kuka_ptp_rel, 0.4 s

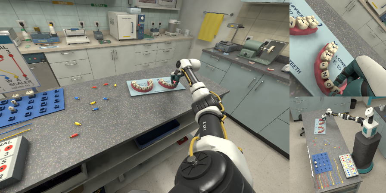R joints 37 69 54 61 -68 -19, 423 -767 927, -3 -8 -100, 96 -29 0, 5, tips 16 31 125, 17 57 126, 6 45 63, -10 43 56, -22 42 51. Torso joints 276. Base. Head -46 35. Camera 98 -70 1385, 51 -58 -63, -71 -70 6

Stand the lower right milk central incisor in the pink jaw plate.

PTP_REL {A1 1.02, A2 1.04, A3 4.02, A4 -0.69, A5 -3.28, A6 3.99}
GRIP(25.1)
SET_thumb({thumb_x -0.1, thumb_y -10.6, thumb_z 0.2})
SET_index({index_x -1.2, index_y 15.0, index_z 0.0})
SET_middle({middle_x 0.0, middle_y -0.8, middle_z 4.7})
SET_ring({ring_x 0.2, ring_y -1.5, ring_z 5.5})
SET_little({little_x 0.5, little_y -2.1, little_z 5.2})
